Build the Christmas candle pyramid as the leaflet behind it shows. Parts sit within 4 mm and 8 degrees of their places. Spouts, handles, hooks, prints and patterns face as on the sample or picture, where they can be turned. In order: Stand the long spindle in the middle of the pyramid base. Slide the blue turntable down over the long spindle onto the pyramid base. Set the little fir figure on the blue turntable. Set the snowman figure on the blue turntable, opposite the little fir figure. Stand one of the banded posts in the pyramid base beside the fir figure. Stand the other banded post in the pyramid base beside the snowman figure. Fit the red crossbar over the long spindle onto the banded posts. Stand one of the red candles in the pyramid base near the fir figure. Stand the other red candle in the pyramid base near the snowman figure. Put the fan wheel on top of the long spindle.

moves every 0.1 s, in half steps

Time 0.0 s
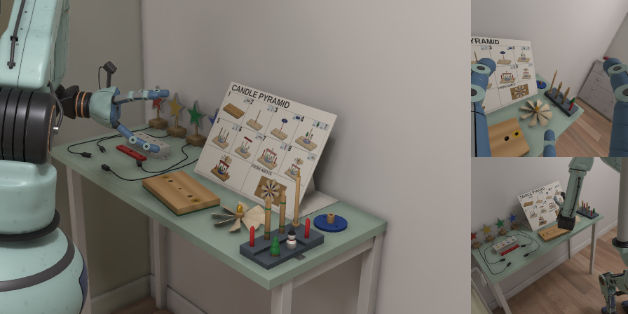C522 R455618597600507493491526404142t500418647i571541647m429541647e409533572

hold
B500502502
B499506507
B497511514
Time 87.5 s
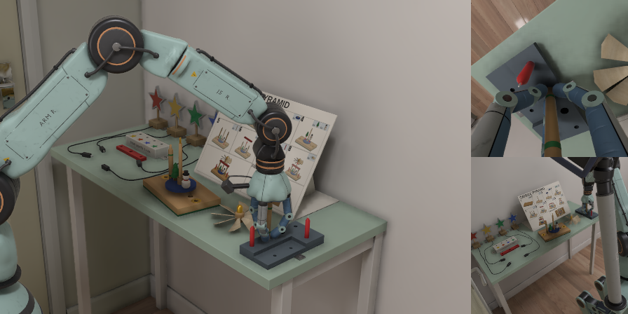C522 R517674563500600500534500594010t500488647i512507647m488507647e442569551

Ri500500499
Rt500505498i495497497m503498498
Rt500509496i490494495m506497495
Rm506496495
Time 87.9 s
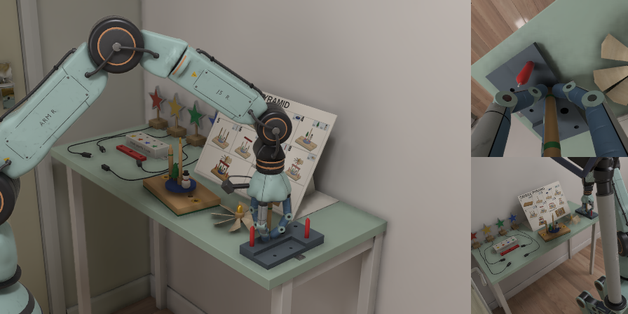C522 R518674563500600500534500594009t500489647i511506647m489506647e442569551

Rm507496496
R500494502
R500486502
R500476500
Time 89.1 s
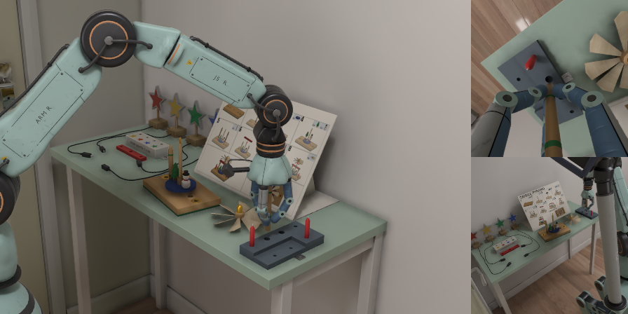C522 R517665563500600500533500594008t500489647i511506647m489506646e439566550

R487498513500492500500
R477496527500488502500
R466496540500482502500
R455496551500474500500
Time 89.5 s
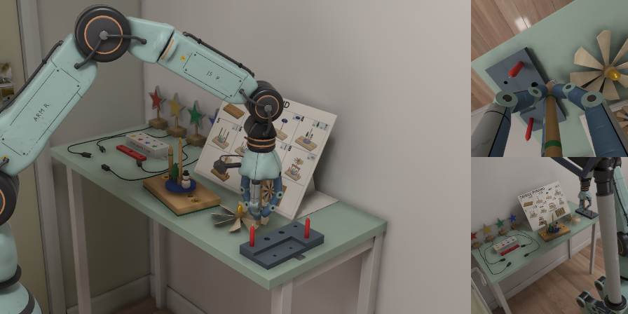C522 R511664570499600500522501597008t500489647i511506647m489506646e436564552

R446492562502468500500
R441492566502466502500
R439492567502466502500
R441492566502468502500
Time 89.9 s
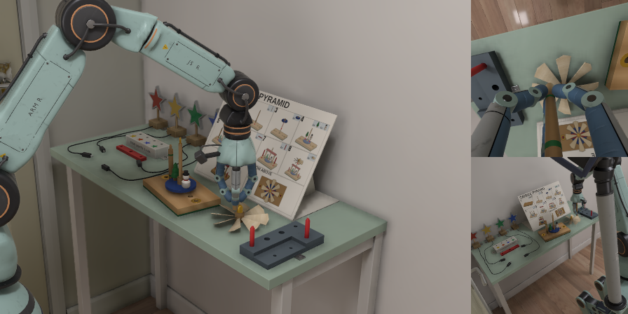C522 R498663584499600501497499600008t500489647i511506647m489506646e428559556

R441492566502468502500
R441492568502466502500
R441492566502466502500
R441494566502466502500
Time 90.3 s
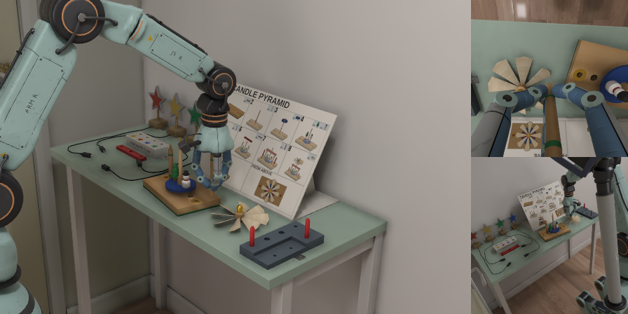C522 R487661597498600501474498597008t500489647i511506647m489506646e421557558

R441494566502466502500
R444498564502468502500
R448504560502470502500
R466524538502478500500i492494496m508496496
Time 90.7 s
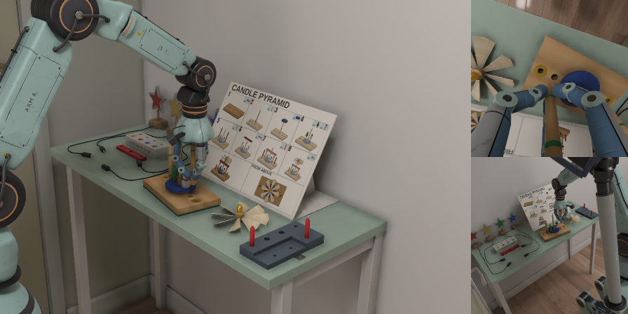C522 R473661612497600502450497586008t500489647i511506647m489506646e417556561

R486540516502488500500
R498536504
R502524500
R500512498
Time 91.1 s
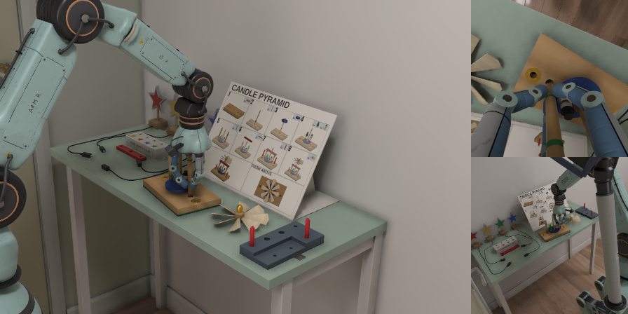C522 R472668613497600502447497585008t500489647i511506647m489507646e419558564

hold
hold
hold
R502502500500500502500
R502506500
